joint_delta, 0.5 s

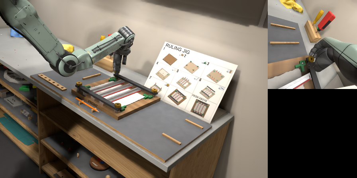R joints 8 32 80 28 -89 -48, 723 16 844, -1 -1 -100, 71 70 -2, 28, tips 20 31 148, 30 78 150, 8 79 150, -14 52 68. Torso joints 591. Base. Camera -349 -937 1406, 72 55 -42, 64 -76 12

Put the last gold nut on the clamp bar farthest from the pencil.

R512631253588390131499t500500500i500499500m500501500r500500500 B500500500
